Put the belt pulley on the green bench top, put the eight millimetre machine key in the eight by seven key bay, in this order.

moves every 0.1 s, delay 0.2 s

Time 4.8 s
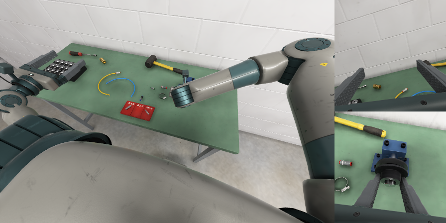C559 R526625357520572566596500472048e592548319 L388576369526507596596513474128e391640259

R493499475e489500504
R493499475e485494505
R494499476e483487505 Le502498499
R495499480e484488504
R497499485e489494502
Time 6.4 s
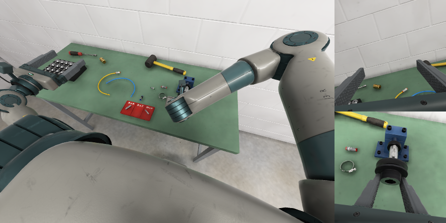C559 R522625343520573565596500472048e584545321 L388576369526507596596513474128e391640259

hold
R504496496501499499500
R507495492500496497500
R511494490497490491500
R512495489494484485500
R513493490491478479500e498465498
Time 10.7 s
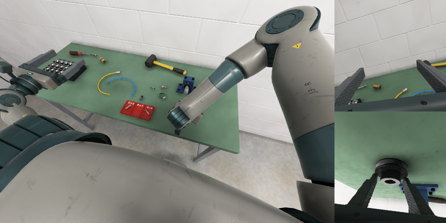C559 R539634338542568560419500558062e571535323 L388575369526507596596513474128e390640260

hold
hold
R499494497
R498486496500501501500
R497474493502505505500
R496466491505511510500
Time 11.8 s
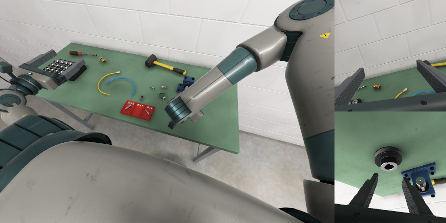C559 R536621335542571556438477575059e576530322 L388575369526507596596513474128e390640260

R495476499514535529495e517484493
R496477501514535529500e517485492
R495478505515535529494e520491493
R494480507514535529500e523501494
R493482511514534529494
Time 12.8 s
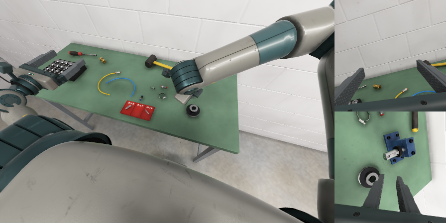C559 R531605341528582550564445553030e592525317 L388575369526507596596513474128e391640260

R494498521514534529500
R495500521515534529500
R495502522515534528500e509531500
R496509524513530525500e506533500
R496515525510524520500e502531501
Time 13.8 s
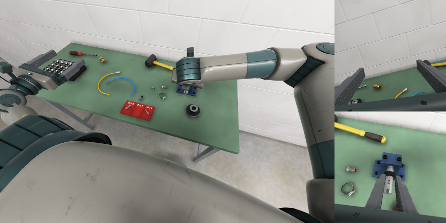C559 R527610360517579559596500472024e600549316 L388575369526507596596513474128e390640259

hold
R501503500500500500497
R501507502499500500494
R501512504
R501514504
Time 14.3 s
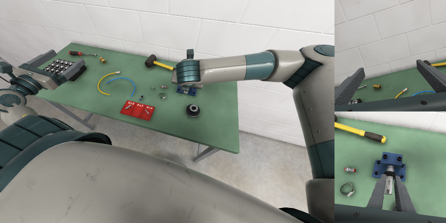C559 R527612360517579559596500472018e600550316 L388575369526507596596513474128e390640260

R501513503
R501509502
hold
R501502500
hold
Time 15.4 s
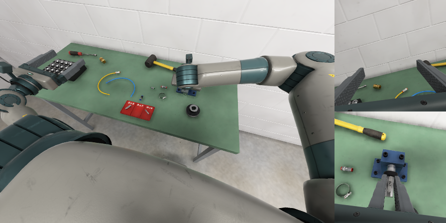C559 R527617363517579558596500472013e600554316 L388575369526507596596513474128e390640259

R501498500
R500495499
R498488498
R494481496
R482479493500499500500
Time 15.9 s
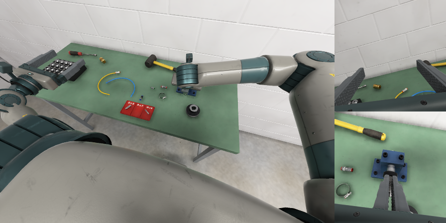C559 R528617363517579558596500472007e600554316 L388575369526507596596513474128e390640260

R466483488500498500500e469488512
R451490483500494500500
R441495480500489500500
R436498479500484500500
R434499478500481501500
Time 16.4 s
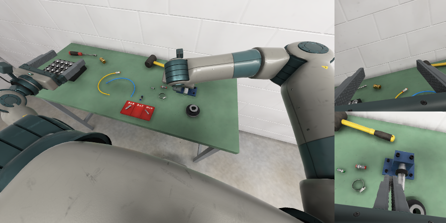C559 R517611359516579559597500474007e591550319 L388575369525507596596513474128e391640259

R433500477500479501500
R433502477500479501500e460500507
R434507477500479500500 Le500500501
R436514478500479500500
R438522479500479501500
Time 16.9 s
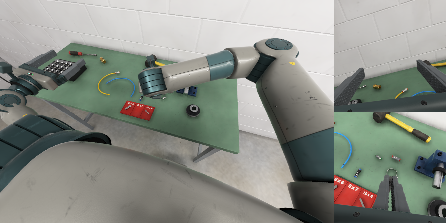C559 R486610349498579561600500504007e572549324 L388575369526507596596513474128e390639260

R442532479500479501500
R449536481500482501500
R457538485500487501500
R470534489500493501500
R484527493
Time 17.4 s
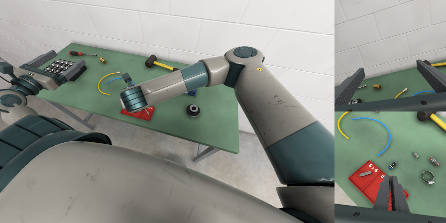C559 R460623341480580557594499533007e556556324 L388576369526507596596513474128e391640259

R494517496
hold
hold
R501500499
hold
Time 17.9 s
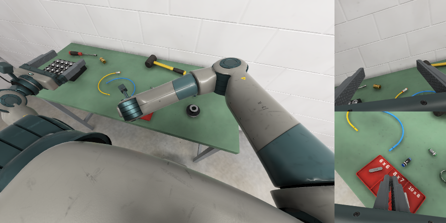C559 R454632339478579556593500537007e550564323 L389576369526507596596513474128e391640259

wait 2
R501503498
R500507498500499500500
R500512498
R501514498
R501512498
R501509499
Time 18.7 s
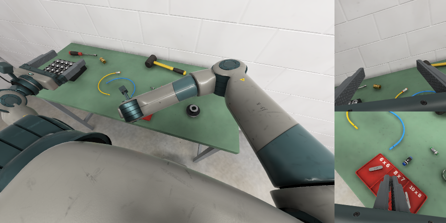C559 R454635339477580556593500537007e550566323 L389576369526507596596513474128e391640259

hold
R500503499500500500514
R501501498500500500513
hold
hold
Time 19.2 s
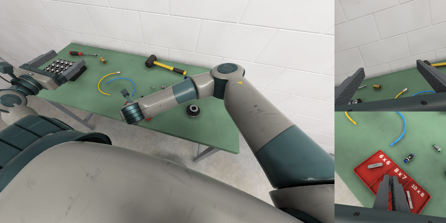C559 R454639339477580556593500538020e550568322 L389576369526507596596513474128e391640259

hold
hold
R500494499
R501489498e500490502
R502478495
R503468492500500500535
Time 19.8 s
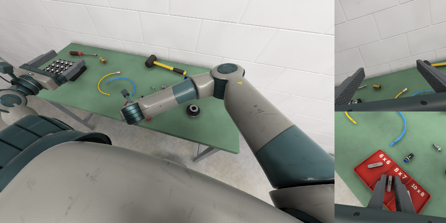C559 R455638339477580556593500538020e550568322 L389576369526507596596513474128e391640259

R504458488
R505453484500500500540
R505454482500500500526
R505460482500500500519e498475502
R504471486
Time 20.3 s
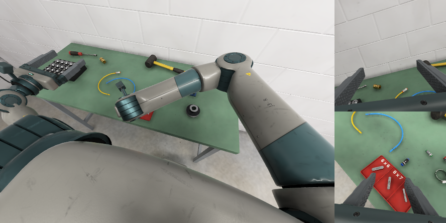C559 R456623334477580556593500538081e551560324 L389576369526507596596513474128e391640259

R503480490
hold
R501495497
hold
hold
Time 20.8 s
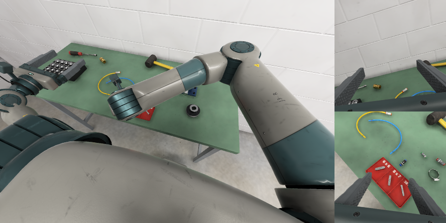C559 R457613330477580556593500538090e551552324 L389575369526507596596513474128e391640260

hold
hold
hold
hold
hold
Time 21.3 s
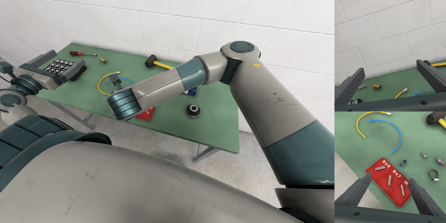C559 R457613330477580556593500538090e551552324 L389575369526507596596513474128e391640260

hold
hold
hold
hold
hold
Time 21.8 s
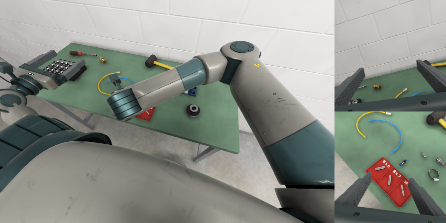C559 R457613330477580556593500538090e551552324 L389575369526507596596513474128e391640260

done
